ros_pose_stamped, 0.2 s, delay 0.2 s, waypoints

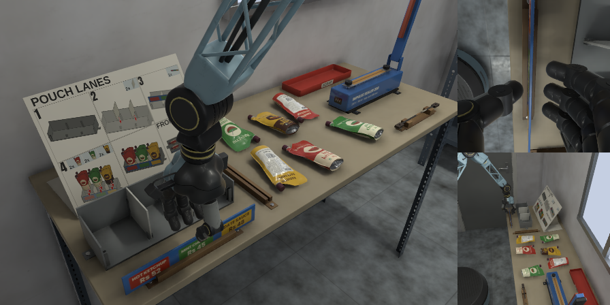R 678 244 93, 10 1 -100, 97 -23 9, 26, tips 0 -26 176, 30 23 178, 0 23 178, -30 23 178. Base. Camera 276 632 642, 52 -64 -56, -78 -63 0
pose: {position: {x: 0.6781, y: 0.2443, z: 0.0934}, orientation: {x: 0.784, y: 0.618, z: 0.041, w: 0.027}}
gripper: {position: 0.0255}
thumb: {thumb_x: 0.0000, thumb_y: -0.0257, thumb_z: 0.1758}
index: {index_x: 0.0303, index_y: 0.0234, index_z: 0.1782}
middle: {middle_x: 0.0000, middle_y: 0.0231, middle_z: 0.1785}
ring: {ring_x: -0.0303, ring_y: 0.0234, ring_z: 0.1784}
base: {forward: 0.0000, left: 0.0000, turn_left: 0.000}

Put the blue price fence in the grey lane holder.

pose: {position: {x: 0.6773, y: 0.2453, z: 0.0925}, orientation: {x: 0.781, y: 0.623, z: 0.036, w: 0.031}}
gripper: {position: 0.0256}
thumb: {thumb_x: 0.0000, thumb_y: -0.0254, thumb_z: 0.1757}
index: {index_x: 0.0303, index_y: 0.0228, index_z: 0.1781}
ring: {ring_x: -0.0303, ring_y: 0.0229, ring_z: 0.1784}
